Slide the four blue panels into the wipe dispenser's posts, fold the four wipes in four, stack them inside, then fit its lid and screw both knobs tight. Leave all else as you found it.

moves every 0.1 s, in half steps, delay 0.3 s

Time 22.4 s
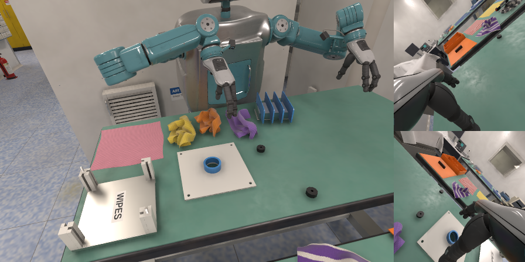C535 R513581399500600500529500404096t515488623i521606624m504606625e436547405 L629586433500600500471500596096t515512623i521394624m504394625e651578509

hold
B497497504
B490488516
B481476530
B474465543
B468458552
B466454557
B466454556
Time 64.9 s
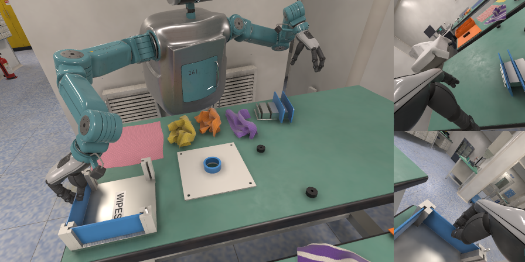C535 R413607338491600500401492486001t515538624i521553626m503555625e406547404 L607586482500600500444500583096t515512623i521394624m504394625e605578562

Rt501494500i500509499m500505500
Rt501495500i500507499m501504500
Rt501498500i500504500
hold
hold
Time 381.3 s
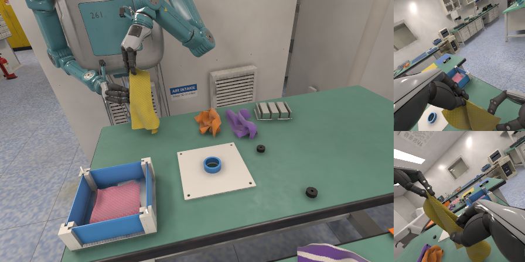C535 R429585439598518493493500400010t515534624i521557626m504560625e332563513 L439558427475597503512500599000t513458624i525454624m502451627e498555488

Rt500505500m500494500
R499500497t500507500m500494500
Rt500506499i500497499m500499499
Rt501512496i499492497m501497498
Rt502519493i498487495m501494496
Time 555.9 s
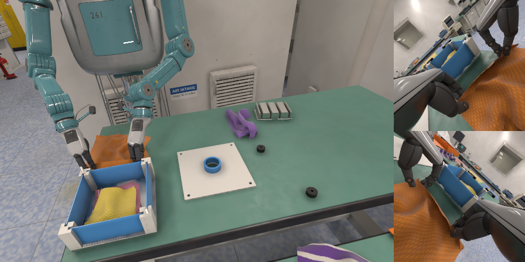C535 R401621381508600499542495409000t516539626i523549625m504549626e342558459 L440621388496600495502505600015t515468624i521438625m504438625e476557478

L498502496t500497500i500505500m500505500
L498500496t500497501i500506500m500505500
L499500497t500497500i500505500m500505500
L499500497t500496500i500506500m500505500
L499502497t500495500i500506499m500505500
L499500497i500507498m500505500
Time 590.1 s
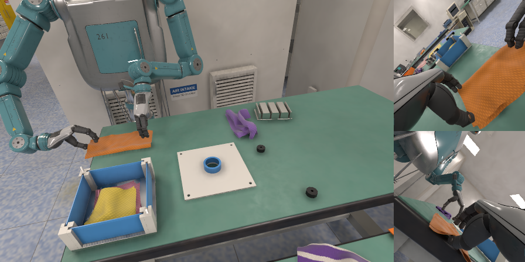C535 R389620413576564511564423508027t515525625i521566626m504568626e314561448 L440614423500600499490501599063t515492624i521415625m504414625e484583501

R496502500t500505500i500494500m500494500 L537456517496528500500
R496502500t499506500i500494500m500494500 L537462517497528501500
Rt499506500i500494500m500494500 L536470518497530501500
R496502500t500506500i500493500m500494500 L537474519499530502500
R496502500t500506500i500493499m500494500 L537478519499530502500
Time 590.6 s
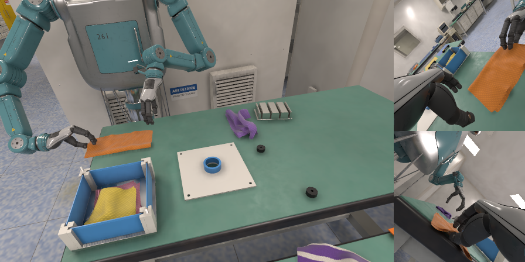C535 R388621413576564511564423508010t516532625i521557626m504558626e314561448 L448602427499600495514505599063t515492624i521415625m504414625e499578504

R496502500t500506499i500493498m500494499 L537480519499530502500e573444516
Rt500508499m500494499 L537482519499528502500
R498502499t500507499i499497499m500498499 L537480519499528502500
Rt501511497i499493498m500497499 L536482518499528502500
R500500500t502518493i498488495m501494496 L532482516499526502500
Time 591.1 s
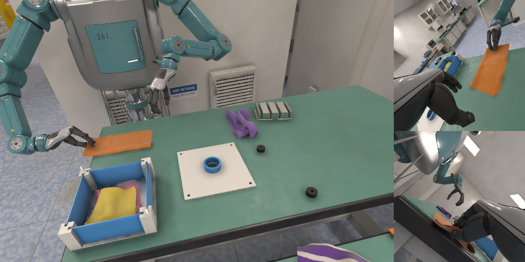C535 R387621413576564511564423508000t515538625i522551626m504550626e314561448 L458596433497600494540507591063t515492624i521415625m504414625e518567508

Rt503523491i498484494m501492496 L527484513499522502500
L520490510499516502500
L513494506500510500500
L508498503
L503500499500502500500
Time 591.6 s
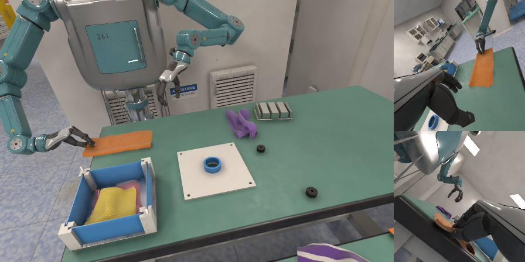C535 R387621413576564511564423508000t515538626i522549625m505549626e314561448 L466591437495600493560509579063t515492624i521415625m504414625e532551512

hold
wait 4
R497500501 L497500501
hold
L500500500
hold
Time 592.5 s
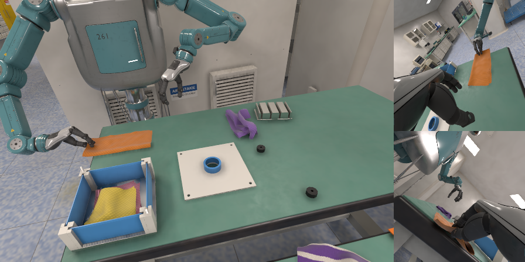C535 R387621413576564511564423508000t515539625i522550626m505549626e314561448 L468591437494600494563509577063t515492624i521415625m504414625e534547513

hold
R503494499499500502500
R504488500498500506500
R504478500498500511500
R506470502499498513500
R509462501497498515500
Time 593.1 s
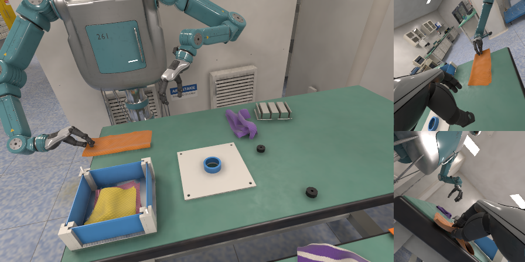C535 R387621413576564511564424508000t515539625i522550626m505549626e313561448 L468591437494600494563509577063t515492624i521415625m504414625e534547513

R511458502498498518500
R511454502497500519500
R511452502496500521500
R512448500496498521500
R513446501496498524500
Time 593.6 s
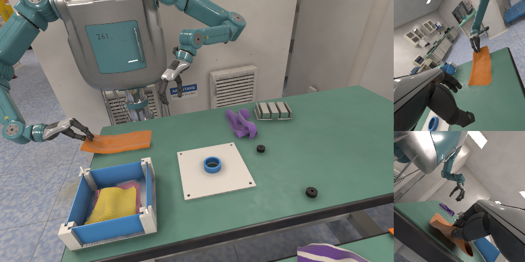C535 R388613413567574510573433511000t515539625i522550626m505549626e305552447 L468591437494600494563509577063t515492624i521415625m504414625e534547513

R513446501496498524500
R512444500496500524500
R512444500498500525500
R512442500497500527500
R512444500495500526500
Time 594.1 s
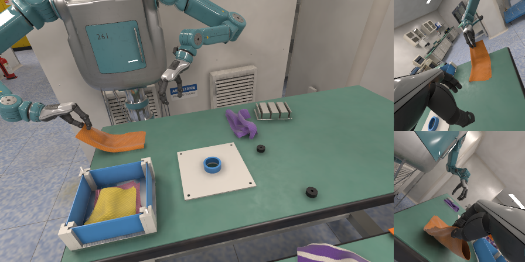C535 R391600414550586507585450514000t515539625i522550626m505550626e298538443 L468591437494600494563509577063t515492624i521415625m504414625e534547513

R512444500496500524500
R511448502498500522500
R511450502499500521500
R511454502498500518500
R509458501498500518500e515448484
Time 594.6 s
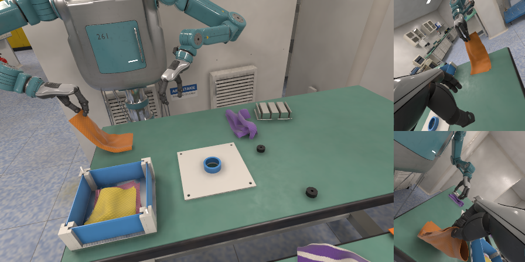C535 R393585414529596504595471515000t515539625i522550626m505550626e298521436 L468591437494600494563509577063t515492624i521415625m504414625e534547513

R508460503499500516500e520452484
R508460503499500513500
R508460503499500513500
R506462502499500513500
R506466502498500511500
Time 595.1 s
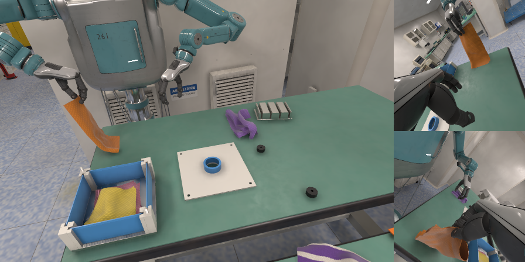C535 R395574414512599502598487515000t515539625i522550626m505550626e302508432 L468591437494600494563509577063t515492624i521415625m504414625e534547513

R506470502499500509500
R504478500500500507500
R503486499500500504500
hold
R502498501
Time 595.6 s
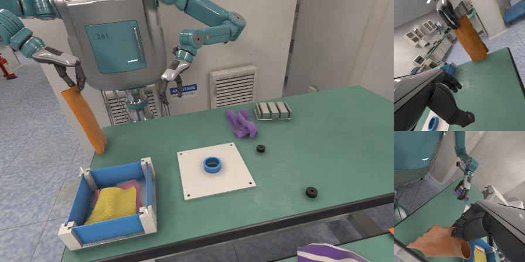C535 R396564415502600500599498515000t515539625i522550626m505550626e306499430 L468591437494600494563509577063t515492624i521415625m504414625e534547513

hold
R500500500
hold
hold
hold
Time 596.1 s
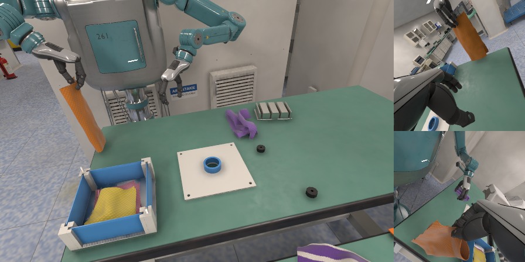C535 R397562415500600500599500515000t515539625i522550626m505550626e307498429 L468591437494600494563509577063t515492624i521415625m504414625e534547513

hold
hold
hold
hold
hold
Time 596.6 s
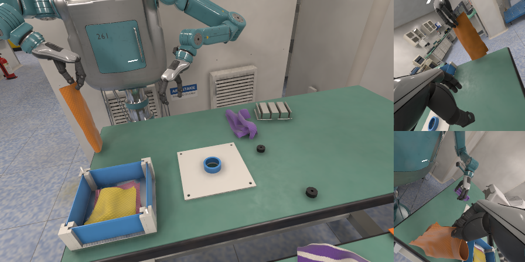C535 R397562415500600500599500515000t515539625i522550626m505550626e307498429 L468591437494600494563509577063t515492624i521415625m504414625e534547513

hold
hold
hold
hold
hold
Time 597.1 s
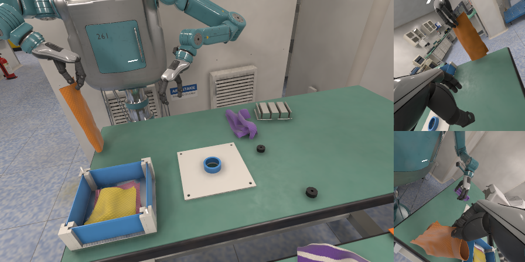C535 R397562415500600500599500515000t515539625i522550626m505550626e307498429 L468591437494600494563509577063t515492624i521415625m504414625e534547513

hold
hold
hold
hold
R502502501
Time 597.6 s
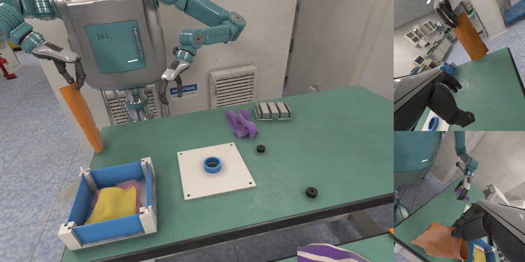C535 R397562415500600500599500515000t515539625i522550626m505550626e307498429 L468591437494600494563509577063t515492624i521415625m504414625e534547513

R504506500
R509512501
R512518503
R517520504
R521520504
R526520505
R527518506
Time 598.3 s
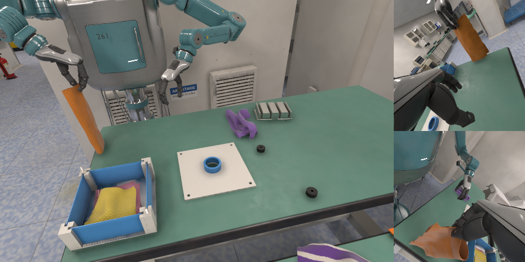C535 R398565415500600500599500515000t515539625i522550626m505550626e309499428 L468591437494600494563509577063t515492624i521415625m504414625e534547513

R530518505
R532516506
R533518507
R536520507499500497500
R536522507
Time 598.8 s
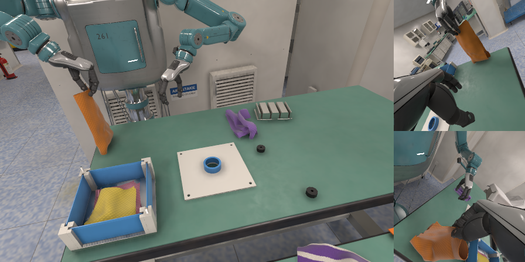C535 R405570416500600500599500515000t515539625i522550626m505550626e315500424 L468591437494600494563509577063t515492624i521415625m504414625e534547513

R536524507500500496500
R534526506500500496500
R535526508500500496500e536506488
R536526507e536506488
R536526507500500496500e535514490
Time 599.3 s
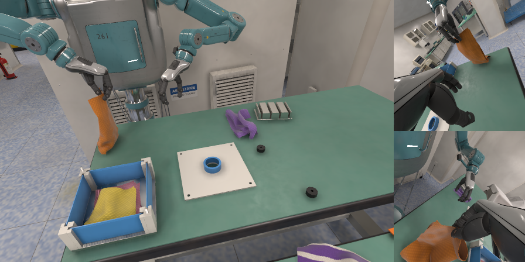C535 R415575418502600500599498515000t515539625i522550626m505550626e324502420 L468591437494600494563509577063t515492624i521415625m504414625e534547513

R533528507500500496500
R532528506500500496500
R532530506500500496500
R532530506
R532530506499500497500
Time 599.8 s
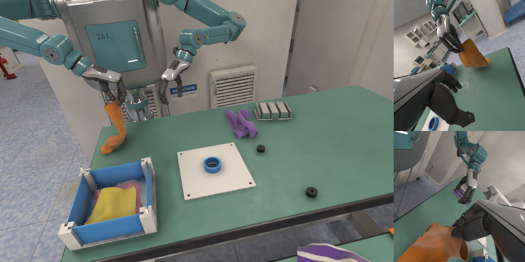C535 R424582420505600501599495515000t515539625i522550626m505550626e333505417 L468591437494600493563509577063t515492624i521415625m504414625e534547513

R532530506500500496500
R528530504499500494500
R524530504
R517532504500500496500
R507532500500500496500
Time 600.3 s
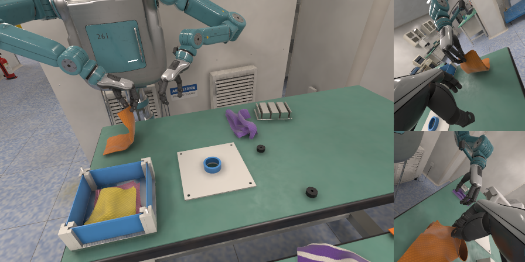C535 R433590422508600502598492515000t515539625i522550626m505550626e342511416 L468591437494600494563509577063t515492624i521415625m504414625e534547513

R498530499502500494500
R489528498500500493500
R483524496501500491500
R477520495501500491500
R473516494502500489500
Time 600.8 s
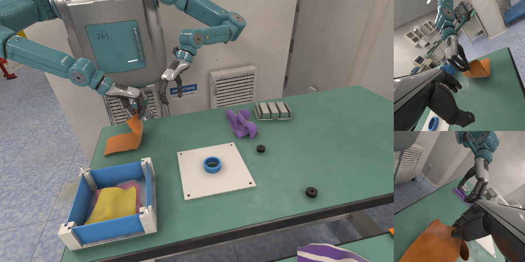C535 R436599422512599502598488516000t515539625i522550626m505550626e345518416 L468591437494600494563509577063t515492624i521415625m504414625e534547513

R470512495503500488500
R467512495501500487500
R468514494501500487500
R468514494503500485500
R468514494503500485500
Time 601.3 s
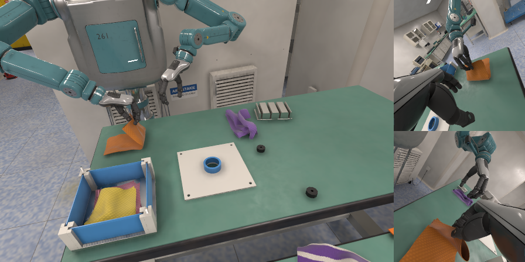C535 R431604421521598504596479515000t515539625i522550626m505550626e335528419 L468591437494600493563509577063t515492624i521415625m504414625e534547513

R468516494503500485500
R470516495502500482500
R470516495502500482500
R471516493503500485500
R473514494503500485500
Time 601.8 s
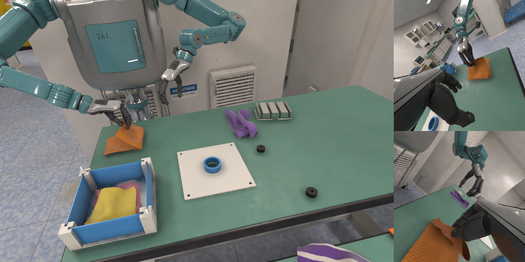C535 R423607420534594505593466514000t515539625i522550626m505550626e321542429 L468591437494600494563509577063t515492624i521415625m504414625e534547513

R477512495501500487500
R483508496501500491500
R489506498502500494500
hold
hold
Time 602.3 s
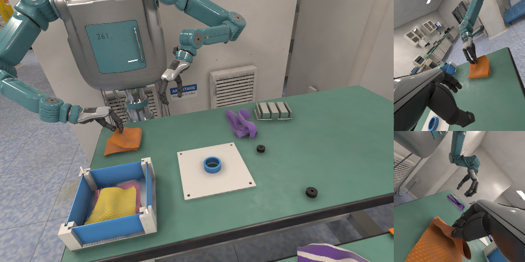C535 R416611418547588507587453514000t515539625i522550626m505549626e315553439 L468591437494600494563509577063t515492624i521415625m504414625e534547513

hold
R500502500498500499500
R497504498499500497500
R494506498500500496500
R491508496502500494500
R490512493501500491500
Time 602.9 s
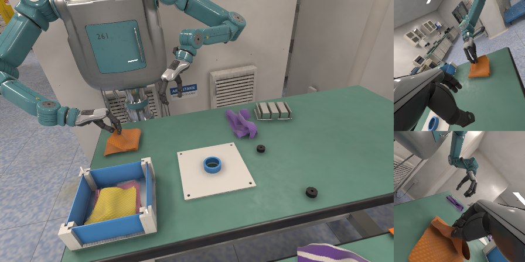C535 R414611418549587508586450514000t515539625i522550626m505549626e314555441 L468591437494600494563509577063t515492624i521415625m504414625e534547513

R490514493502500489500
R489514495502500489500
R489512495501500491500
R489512495501500491500
R489512495501500491500
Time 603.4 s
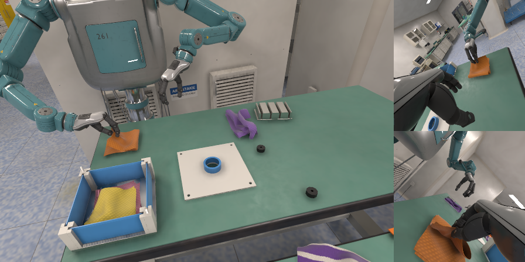C535 R412614417555583509582444513000t515539625i522550626m505549626e315558445 L468591437494600494563509577063t515492624i521415625m504414625e534547513

R489512495501502491500
R489512498501500491500
R491510496501500491500
R492510497502500494500
R497506498
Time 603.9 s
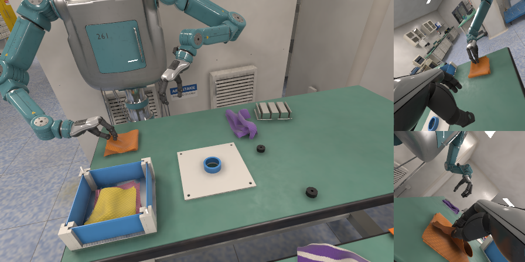C535 R409617416562578509577437512000t515539625i522550626m505549626e316562448 L468591437494600494563509577063t515492624i521415625m504414625e534547513

R498504499501500498500
hold
hold
hold
R498500499
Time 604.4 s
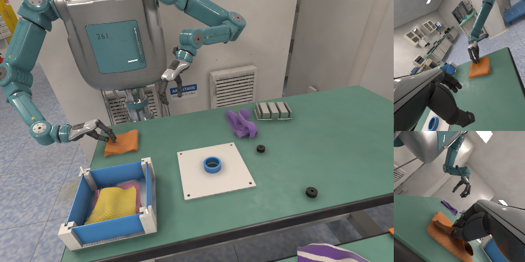C535 R408619415566575510574433511000t515539625i522550626m505549626e318564449 L468591437494600494563509577063t515492624i521415625m504414625e534547513

R497498498t502516494i498492497m500498498
Rt501501498i499508501m499509499
R500496500t501489499i499515500m499515500
R500494500t501486499i500517499m500513499
R497494501t500486500i500511498m500511500
R496496500t500494500i500507499
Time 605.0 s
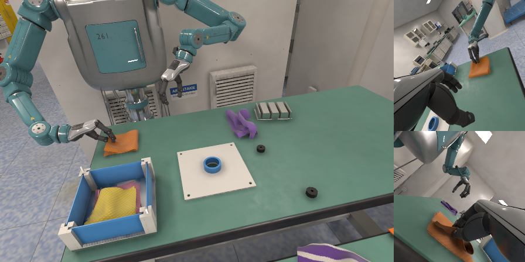C535 R408619415566575510574433511000t514539625i521551626m504551625e318564449 L468591437494600494563509577063t515492624i521415625m504414625e534547513

R496496500
R494494498
R489494498
R483494496
R481494497
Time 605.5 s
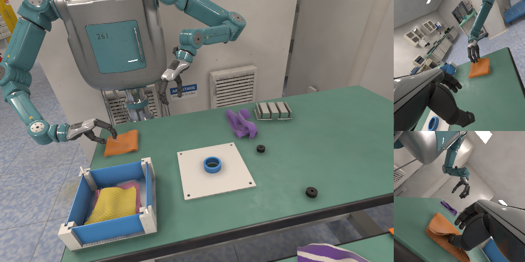C535 R407617415566575510574433511026t515526624i521567625m504567625e317563449 L468591437494600494563509577063t515492624i521415625m504414625e534547513

R477492495
R474490495
R470488495
R466486494
R462484492
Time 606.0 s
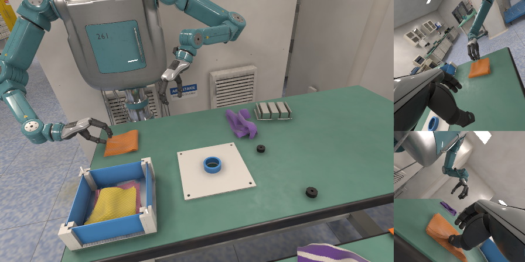C535 R403616414566575510574433511026t515526624i521567625m504568625e314562450 L468591437494600494563509577063t515492624i521415625m504414625e534547513

R462484492
R462484492
R462486492
R476492496
hold
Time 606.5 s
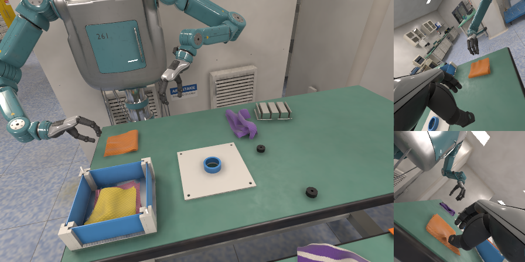C535 R393612412566575510574433511026t515526624i521567625m504568625e308558450 L468591437494600494563509577063t515492624i521415625m504414625e534547513

R500500500
hold
Rt500497500i500503500m500503500 L498500499
R500502500t500491500i500509500m500509500 L495504497500496500500
R498502499499500497500t500486500i500514500m500514500 L490508493500490500500
R495504497t500483500i500517500m500517500 L483514489503484499500
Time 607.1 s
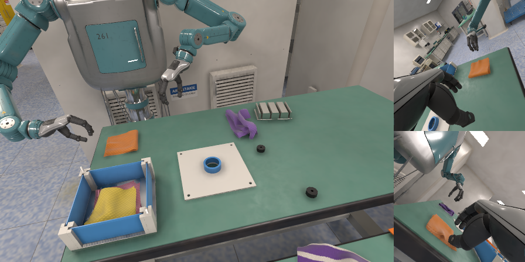C535 R388610411566575510574433511026t515526624i521567625m504568625e305556451 L468591437494600494563509577063t515492624i521415625m504414625e534547513

R492504497499500497500t500486500i500514500m500514500 L476518485503478499500
R492504497500500496500i500508500m500508500 L469524478501470498500
R491504496 L464528474501466498500
R490506493502502497500 L465530473501464498500
R492506495500502496500 L465530473501464498500
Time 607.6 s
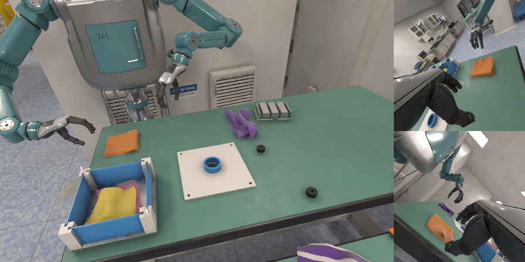C535 R387610411567574510573432512062t515509624i521586625m504586625e306557451 L464593435495600494554507584063t515492624i521415625m504414625e529555511

R491508496 L462530473503464499500
R491506496500500496500 L462528473503464499500
R493508496 L464528474502466497500
R497510498500500496500 L466530478502468497500
R499512497500500496500 L469530482503474499500
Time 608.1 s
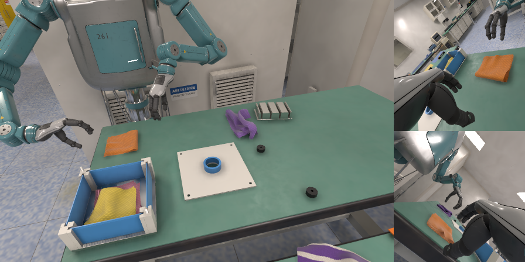C535 R385612410570571510570430511069t515505624i521589625m504589625e307558451 L455601428498600495524505597063t515492624i521415625m504414625e510572506

R503514499500500496500 L471532486503478499500
R507516500500500496500 L475532486501482498500
R509518501500500496500 L476534489502484501500
R509518501502500494500 L478532490502484501500
R509518501 L478532490502484501500
